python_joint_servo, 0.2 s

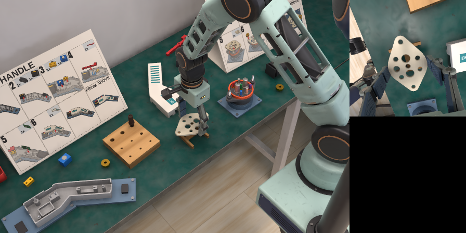R joints -20 38 -13 116 17 27 83, 460 70 74, 1 0 -100, 100 2 1, 84. Torso joints 379. Base. Camera -213 609 1116, 53 -37 -76, -62 -79 -4
arm.servo_j([-0.351, 0.659, -0.225, 2.025, 0.298, 0.479, 1.455])
arm.gripper.move(0.084)
torso.move(0.379)
base.move(0.000, 0.000, 0.000)

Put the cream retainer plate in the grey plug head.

arm.servo_j([-0.336, 0.570, -0.266, 2.029, 0.262, 0.571, 1.436])
arm.gripper.move(0.077)
